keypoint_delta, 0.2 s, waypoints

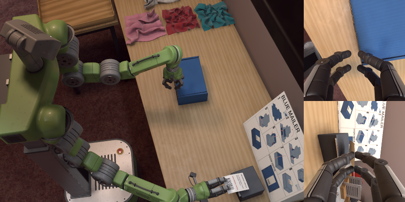R 180 1494 433, 92 24 30, 23 -97 7, 0, tips 19 -5 147, 18 7 147, -18 4 146, -18 -8 146. L -26 1499 959, -1 100 1, 99 1 -11, 13, tips 18 15 147, 18 -15 147, -18 -15 147, -18 14 147. Base. Camera 2398, -8 86 50, 100 9 0

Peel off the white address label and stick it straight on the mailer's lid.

R501501500500499500499499500t500509496i500485493m500487494r500513494 L500500500505500499496500500t500500500i500499500m500500500r500500500 B500500500
